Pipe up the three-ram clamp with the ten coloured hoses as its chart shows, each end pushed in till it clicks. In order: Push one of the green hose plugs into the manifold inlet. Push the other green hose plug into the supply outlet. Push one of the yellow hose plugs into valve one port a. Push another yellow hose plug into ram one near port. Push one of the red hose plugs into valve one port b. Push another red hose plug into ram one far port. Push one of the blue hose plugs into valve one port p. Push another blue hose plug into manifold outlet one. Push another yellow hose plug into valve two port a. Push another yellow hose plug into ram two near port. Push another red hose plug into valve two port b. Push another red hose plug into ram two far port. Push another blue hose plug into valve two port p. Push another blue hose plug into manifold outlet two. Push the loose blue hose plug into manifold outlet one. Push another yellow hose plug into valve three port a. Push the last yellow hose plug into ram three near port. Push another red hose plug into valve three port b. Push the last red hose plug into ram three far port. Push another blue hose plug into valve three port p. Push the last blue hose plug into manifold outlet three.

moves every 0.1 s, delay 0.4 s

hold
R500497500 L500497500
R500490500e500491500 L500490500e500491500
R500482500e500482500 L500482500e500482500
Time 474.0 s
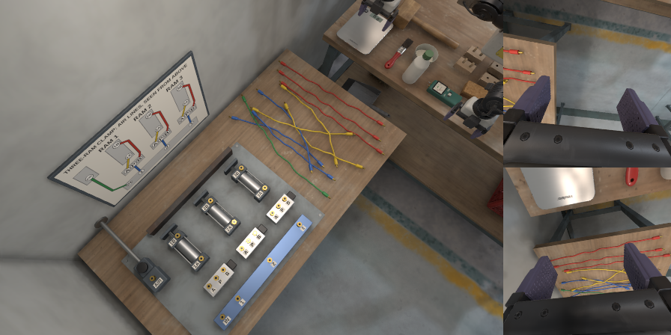C572 R606728461500600500575500434094e635717529 L675745364500600500575500434094e741711317

R499476500e500476500 L500477500e500477500
R499477500e500477500 L500478500e500477500
R500482500e500480500 L500481500e500480500
R501490500e501489501 L500489500e500488500
hold
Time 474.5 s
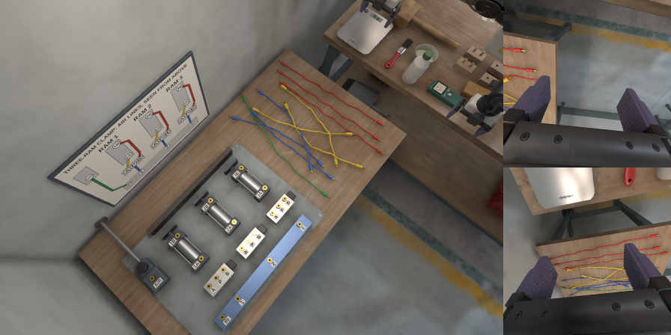C572 R606721461500600500575500434094e635711529 L675738364500600500575500434094e741704317

hold
R500500500 L500500500
hold
hold
B502500498
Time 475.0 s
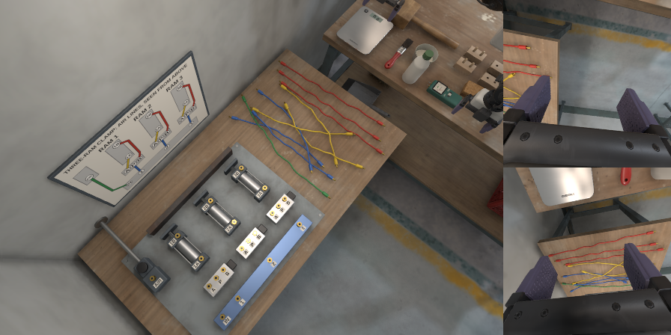C572 R606716461500600500575500434094e635706529 L675733364500600500575500434094e741699317

B506500494
B512500488
B518500482
B524500476
B530501470
B536502465
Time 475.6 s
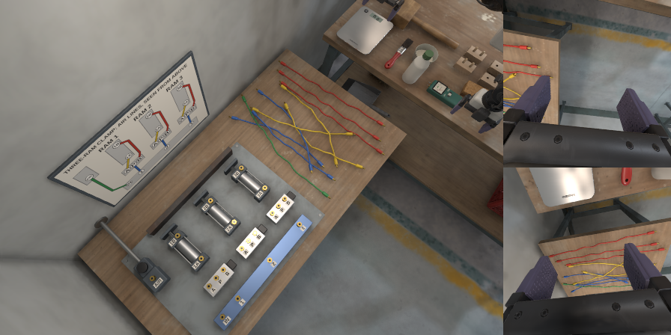C572 R605716463500600500574500432094e635706529 L671733364500600500574500432094e737699316

B542503460
B547505456
B552507451
B556509447
B560512444
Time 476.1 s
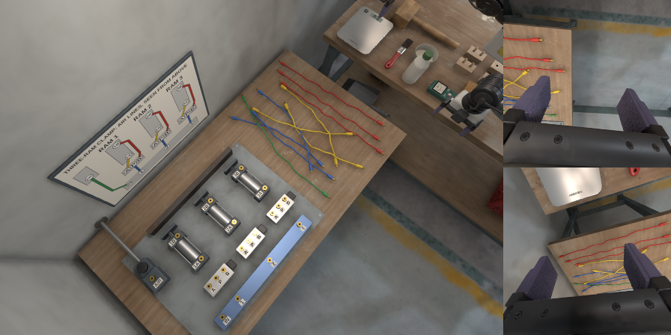C572 R597716467500600500565500424094e635706530 L651733362500600500565500424094e713699307

B564516441
B566519439
B568523437
B569527435
B569530433
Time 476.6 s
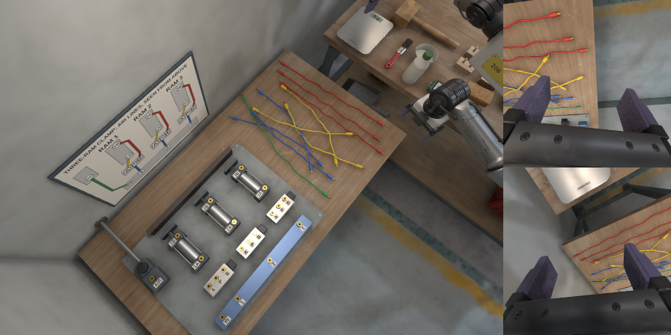C572 R588716472500600500550500414094e637706527 L623733358500600500550500414094e670699292

B568534434
B565537434
B563540434
B560542435
B556543438
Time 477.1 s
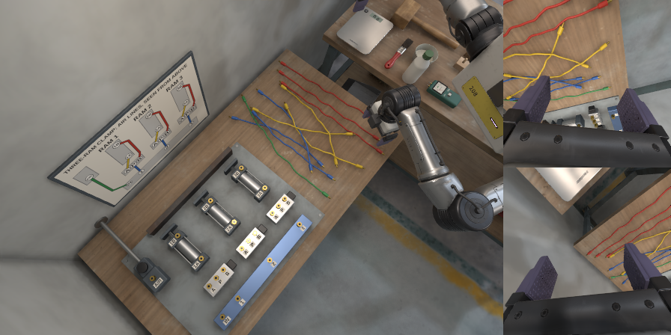C572 R583716473500600500529500404094e644706515 L590733355500600500529500404094e621699280

B551543440
B546543443
B541542446
B536540450
B531537454
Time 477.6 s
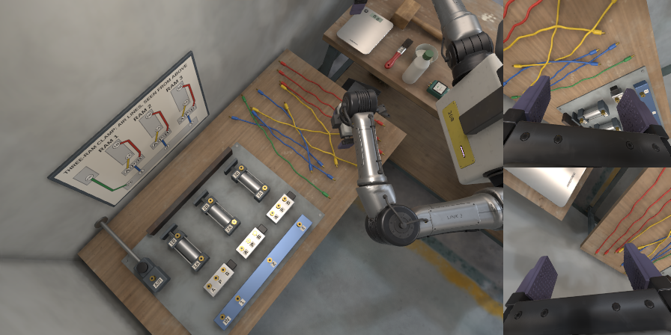C572 R585716469500600500504500400094e653706496 L561733352500600500504500400094e576699272

B527535458
B522531463
B518527469
B514522474
B511517479
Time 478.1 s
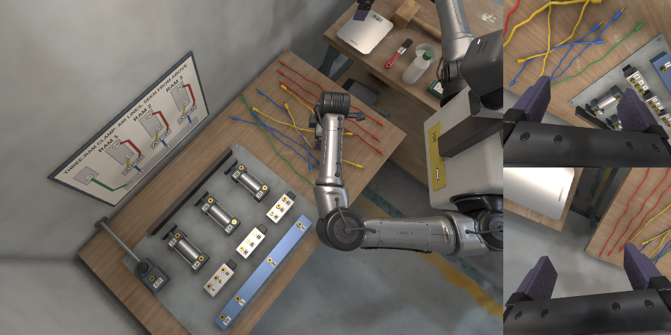C572 R590716462500600500487500401094e662706477 L548733351500600500486500401094e547699271

B508512485
B504508492
hold
hold
hold
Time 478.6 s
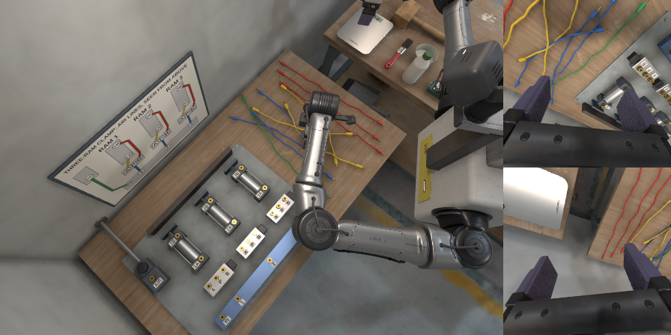C572 R594716459500600500479500402094e667706467 L542733351500600500479500402094e534699271

hold
hold
hold
hold
hold
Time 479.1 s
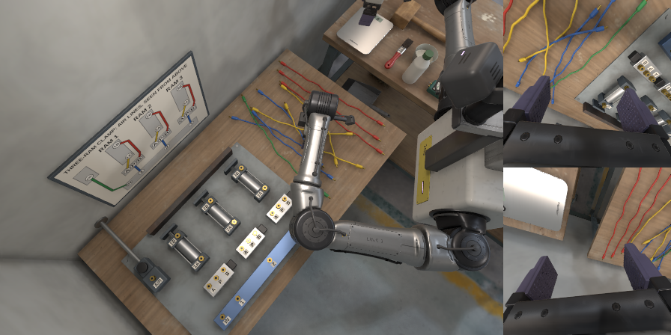C572 R594716459500600500479500402094e667706466 L543733351500600500478500402094e533699271

hold
R500501500
R500502501500499500500
R499503502
R499505502500498500500
R499507503500497500500
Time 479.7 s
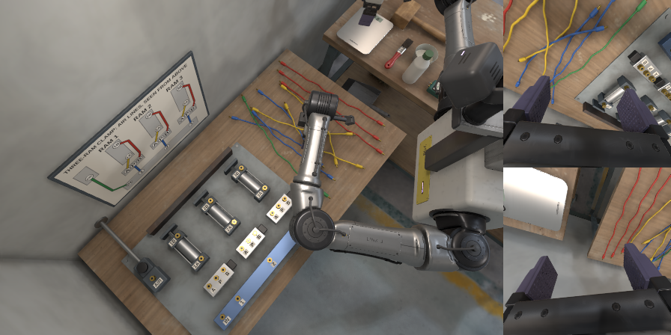C572 R594716458500600500479500402094e667706466 L543733351500600500478500402094e533699271

R498509503499496501500
R497510504499496501500e500509499
R497512504500495501500e499511500
R496514504500494501500e498512499
R495516504499493500500e497512499
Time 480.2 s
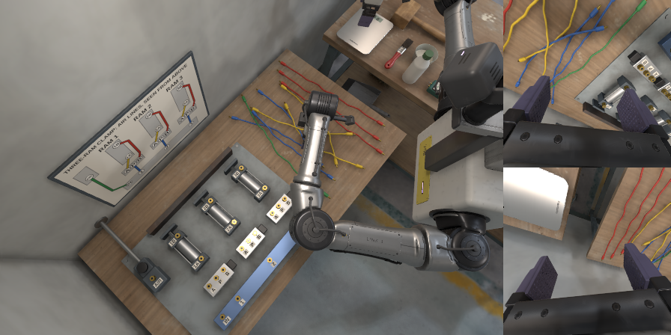C572 R594719460500600500483500401094e668707465 L543733351500600500478500402094e533699271

R492516503499492501500e496513499
R491521502500491501500e496514500
R490520501500490501500e494513500
R489521501500489501500e492515499
R486520500500487501500e490515499
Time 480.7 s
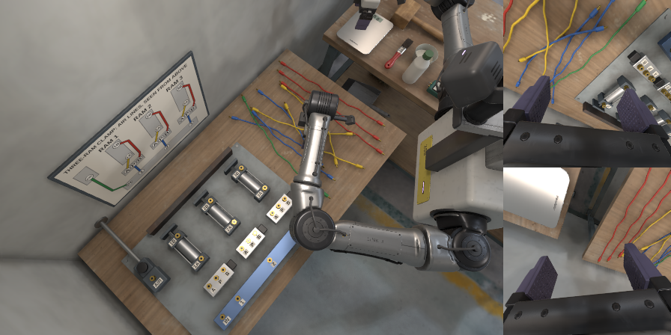C572 R592726462499600498493498400094e667713465 L543733351500600500478500402094e533698271

R483523497500486501500e488516499
R481523495501485501500e485516499
R480522494502484502500
R477522492502483502500
R475520490502482501500e480511499
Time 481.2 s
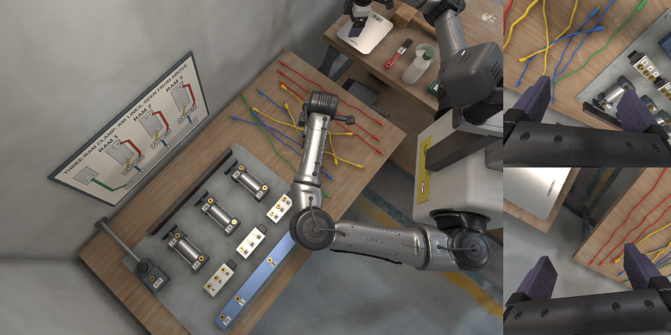C572 R585737462498600498514498401094e662721465 L543733351500600500478500402094e533699271

R473519488503481501500e477509499
R472517487504480501500e477506499
R472516486505479501500e475505498
R471513485506478501500e474502498
R470511484507478501500e473499498
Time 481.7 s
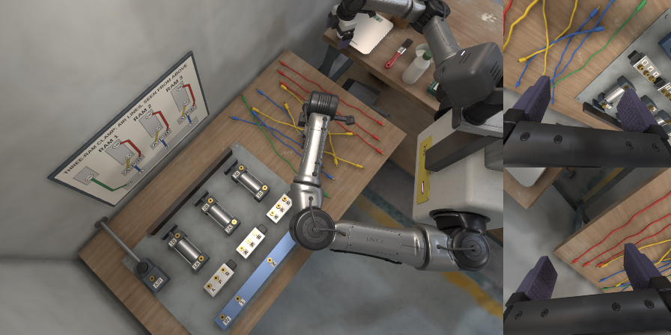C572 R574748458496600500543502410094e652727464 L543733351500600500478500402094e533699271

R470508484508478501500e473496498
R470506485509477500500e472495497
R471504486510477500500e473493497
R472502487511478500500e474490497
R474499488512479499500e474486497
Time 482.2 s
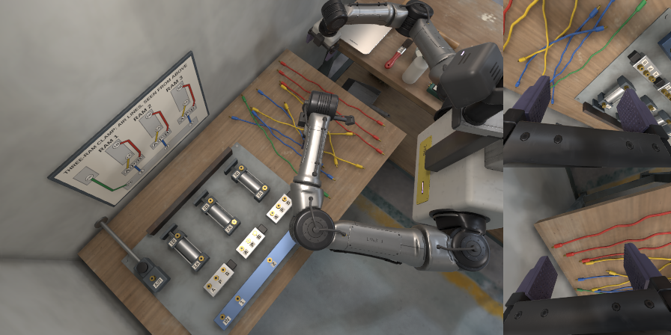C572 R557756449493599510577512437094e638728463 L543733351500600500478500402094e533699271

R475497489512479499500e475486496
R476495491512480499500e477484496
R478494493513481498500e478482496
R480492495514482498500e480480496
R482491497514483498500e481481495
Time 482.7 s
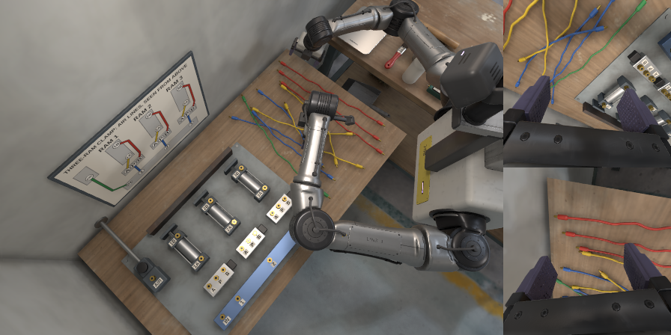C572 R543756442487596526595519475094e624722461 L543733351500600500478500402094e533699271

R483491499513484497500e485481496
R485491500513486497500e486480496
R487489501512487497500e488481496
R488489502512488497500e491482497
R490489504511490498500e492483497
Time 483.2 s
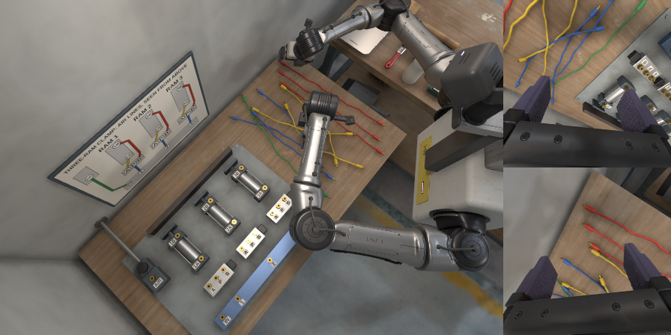C572 R533753440480589542598518509094e614712459 L543733351500600500478500402094e533699271

R492490504510492498500e494485496
R493490504509493498500e495486497
R494493503507494498500e495487497
R495494503506495498500e497490498
R497494502505496498500e497492498
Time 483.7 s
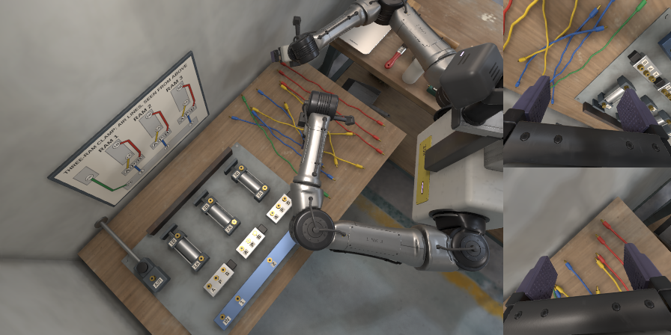C572 R526747441474579556594507534094e609703457 L543733351500600500478500402094e533699271

R498496502504498499500
R499497501502499500500
hold
R500500500
hold
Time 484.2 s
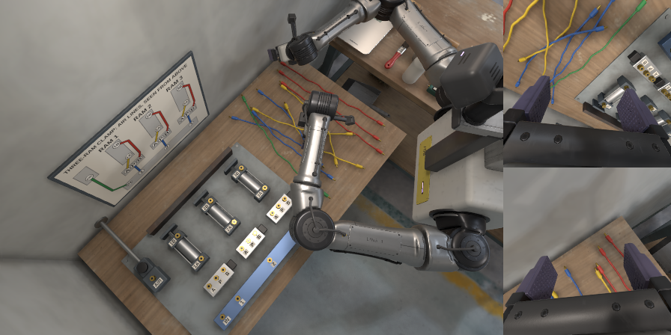C572 R524744443472574561591500541094e607698455 L543733351500600500478500402094e533699271

hold
R500514500500500500460 L500504494500501498460
R500528500500500499460 L499508488499502496460
R500532499500499499460 L499511481498503494460
R500526499 L499512479498504492500
R500515500500500500460 L499514478498504491460
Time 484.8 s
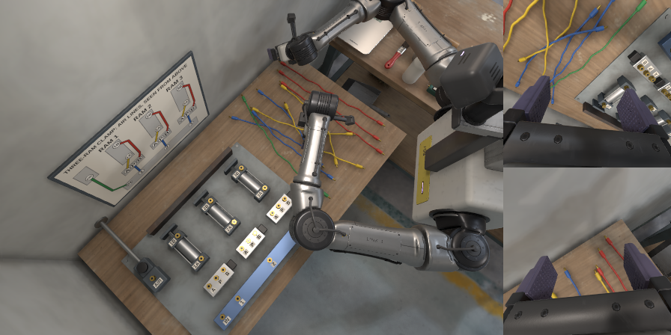C572 R524745443471573562591500542094e607699455 L543733351501600500478500402094e533699270

R500506500500500500460 L499515478497505492460
R500501500500500500463 L500514477497505492464
L500514478497505491500
L501514479497504491500
L501514480497504492500
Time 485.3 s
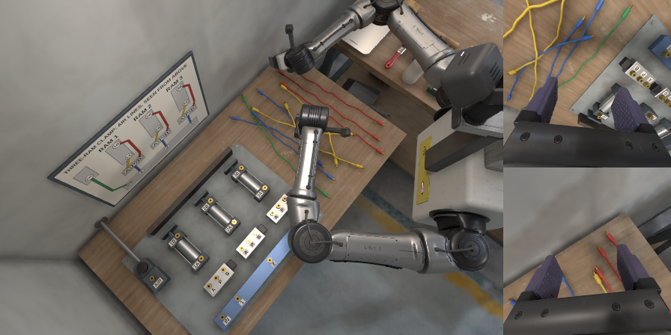C572 R524756443471573562591499543063e605704455 L542740340514599496471500404062e532706261

L502514480497505492500e501502484
L502514480496505492500e501496487
L502513481496504492500e501499488
L503514483496504492500e501505490
L505514484496505492500e501508492
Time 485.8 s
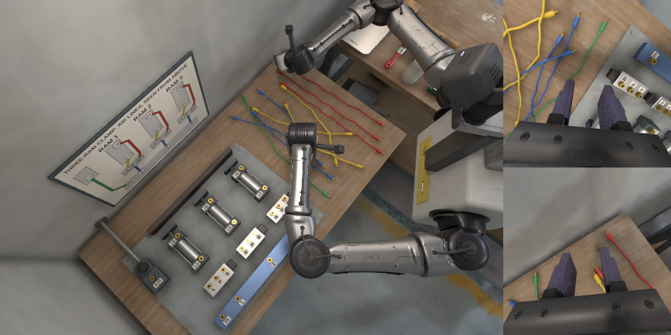C572 R524756443471573562591499543035e605704455 L543747330527596490464500407035e533712252

L506512485496505492500e501503493
L506512486496504492500e500496495
L506512487496504492500
R500500500 L508512488496505492500
L510512489495505492500e500501502
